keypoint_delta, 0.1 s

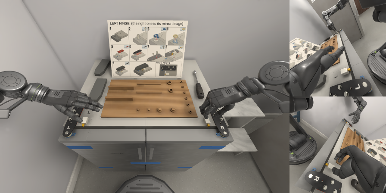R 270 408 254, -1 100 -2, -100 -1 2, 25, tips 15 26 124, 24 67 125, 6 66 125, -10 40 66, -21 39 59. L -264 416 257, 26 96 -4, -96 26 -11, 38, tips 70 -85 89, 26 -134 105, 5 -141 114, -17 -104 121, -36 -73 105. Base. Head 0 43. Camera 467, 0 76 65, 100 0 0

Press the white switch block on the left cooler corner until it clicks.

R500500500504500500495500500t500500500i500501500m500500500r500500500l499500500 L500500500508498501490503499t492485488i500495496m499490491r500470486l495453483 B500500500
